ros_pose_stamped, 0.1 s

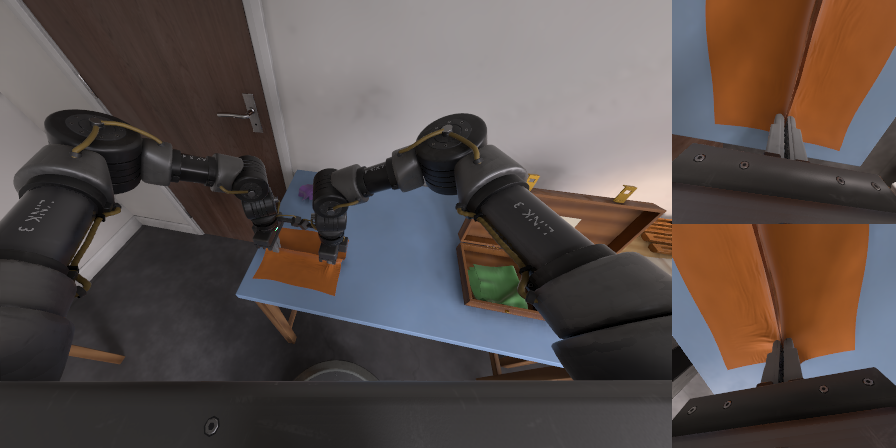R 475 13 26, 0 0 -100, 98 -20 -1, 3. L 519 193 27, 0 0 -100, -98 21 0, 3. Base. Head 0 52. Camera 127 0 646, 62 0 -78, 0 -100 0
right_pose: {position: {x: 0.4754, y: 0.0125, z: 0.0263}, orientation: {x: -0.776, y: -0.631, z: 0.001, w: 0.002}}
right_gripper: {position: 0.0029}
left_pose: {position: {x: 0.5189, y: 0.1933, z: 0.0268}, orientation: {x: 0.630, y: -0.776, z: 0.000, w: 0.001}}
left_gripper: {position: 0.0030}
base: {forward: 0.0000, left: 0.0000, turn_left: 0.000}
head: {pan: -0.001, tilt: 0.901}

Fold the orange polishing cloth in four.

right_pose: {position: {x: 0.4765, y: 0.0116, z: 0.0472}, orientation: {x: -0.776, y: -0.630, z: 0.001, w: 0.001}}
right_gripper: {position: 0.0018}
left_pose: {position: {x: 0.5191, y: 0.1934, z: 0.0476}, orientation: {x: 0.630, y: -0.776, z: 0.000, w: 0.000}}
left_gripper: {position: 0.0015}
head: {pan: 0.000, tilt: 0.901}
